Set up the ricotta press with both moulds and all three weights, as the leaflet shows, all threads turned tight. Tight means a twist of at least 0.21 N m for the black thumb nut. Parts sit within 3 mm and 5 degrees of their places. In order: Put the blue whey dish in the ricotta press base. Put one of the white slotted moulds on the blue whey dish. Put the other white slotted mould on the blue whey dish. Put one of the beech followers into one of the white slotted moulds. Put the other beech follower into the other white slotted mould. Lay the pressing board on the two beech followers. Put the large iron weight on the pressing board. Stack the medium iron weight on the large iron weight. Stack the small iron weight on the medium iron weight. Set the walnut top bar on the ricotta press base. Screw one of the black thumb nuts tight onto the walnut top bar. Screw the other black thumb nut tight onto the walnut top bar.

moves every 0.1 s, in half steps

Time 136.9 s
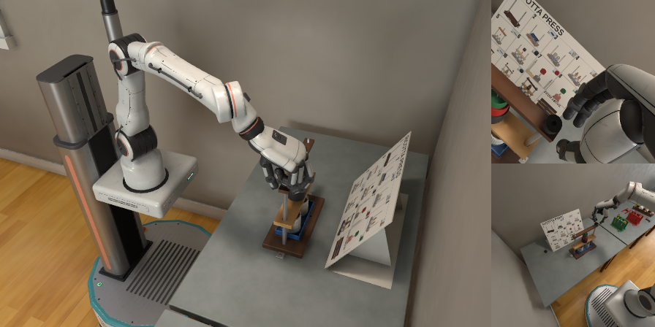C539 R519690463500600501598500482032t522540677i534594678m509592677r486557594l469555584e411627535

R524498548
R512496563i500501500m500501500
R504498570
R483500551t509508499
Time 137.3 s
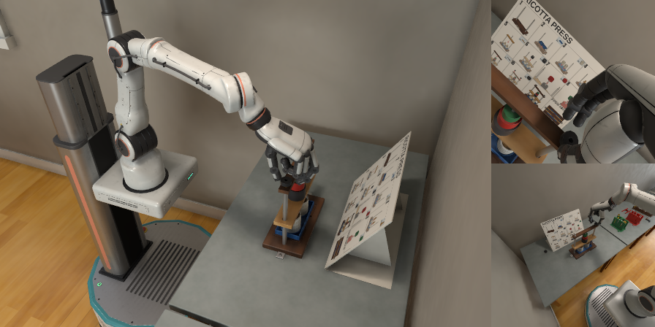C539 R521690472500600500598500482038t517533677i534593678m509593678r486557594l469555584e408626540

R462500517
R461498480t500501500
R471498452t499499500
R481502431t498499500
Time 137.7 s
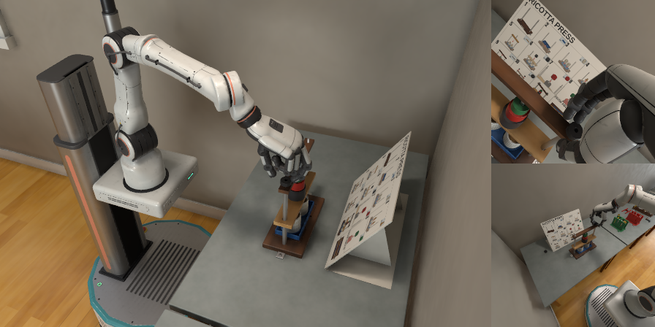C539 R516689473501600500598499482036t522540676i534594678m510601680r486557594l469555584e405625542

R490504431m499490498
R513504451i499495499
R536504482i499494499m500499500
R537500520i500498500m500501500
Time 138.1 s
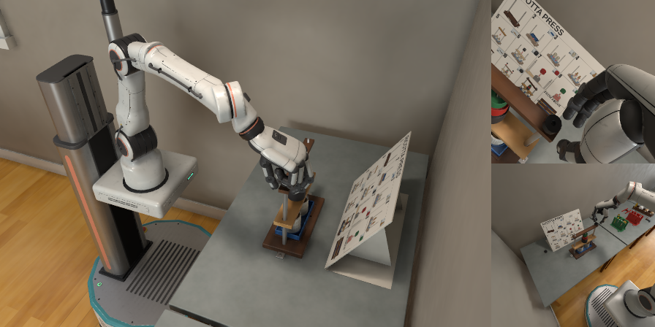C539 R519690463500600501598500482032t521539676i534594678m509592678r486557594l469555584e411627535

R524498544m500502500
R510496538i500501500
Rt506502500
Rt508506500
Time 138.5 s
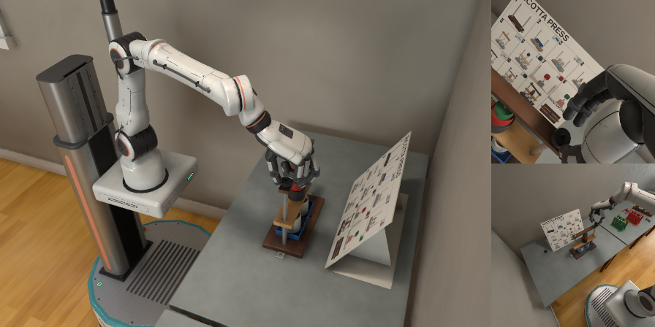C539 R521690469500600500598500482038t515534677i534593678m509594678r486557594l469555584e410627537

Rt509507500
Rt510509499
Rt510511499
R504502512t509512498
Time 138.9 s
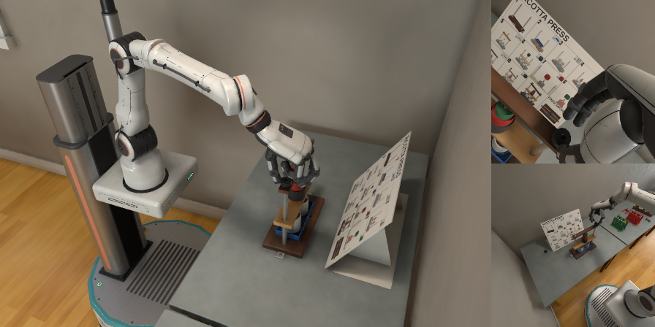C539 R521690469500600500598500482040t519533677i534594678m509594678r486557594l469555584e410627537

R506502535t508514498
R500504554t507515498
R479502542t504514498
R458500510t498500500
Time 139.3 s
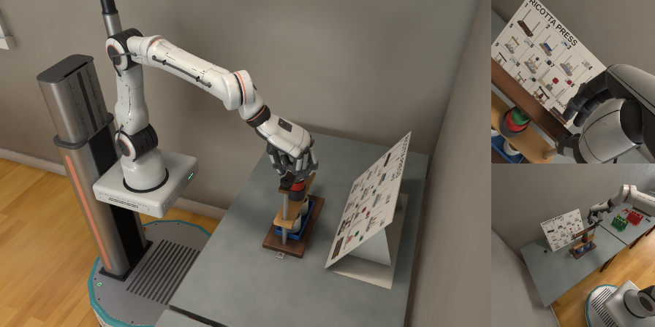C539 R521690477500600500598500482027t527545676i534594678m509594678r486557594l469555584e406625542

R461496472t495494501
R475498445t495492501
R483502430m499493498
R494504436t498498500m499491498
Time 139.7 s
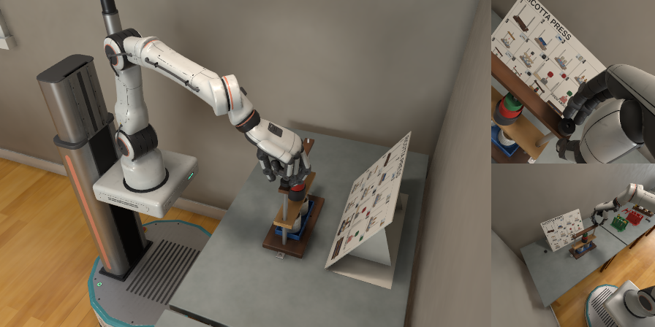C539 R515689469501600501598499483035t522540676i535599679m509595678r486557594l469555584e406626540

R518506455t499499500i499494499m500497499
R537504488m501500500
R536498527i500499500
R522496554
